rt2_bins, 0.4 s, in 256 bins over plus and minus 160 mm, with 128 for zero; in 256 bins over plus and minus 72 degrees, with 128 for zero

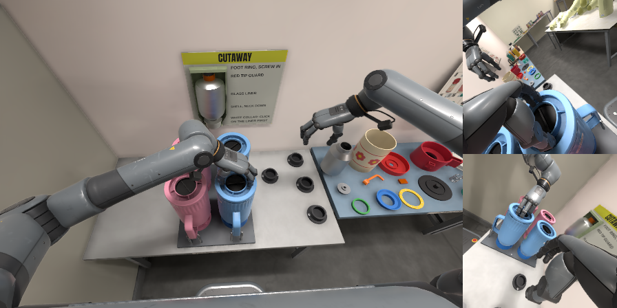R 543 -312 378, 0 0 -100, 20 98 0, 60, tips 17 8 124, 27 85 125, 6 85 125, -13 40 67. L 441 -33 314, 1 0 -100, 3 100 0, 70, tips 17 -4 124, 28 -91 125, 6 -91 125, -13 -40 66. Base. Camera 124 -2 868, 61 -3 -79, -5 -100 0

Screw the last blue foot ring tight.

0 128 128 128 128 128 128 95 128 128 128 128 128 128 128 128 128 128 128 128 129 127 128 128 128 46 57 128 129 127 128 128 128 128 128 127 128 128 128 128 128 128
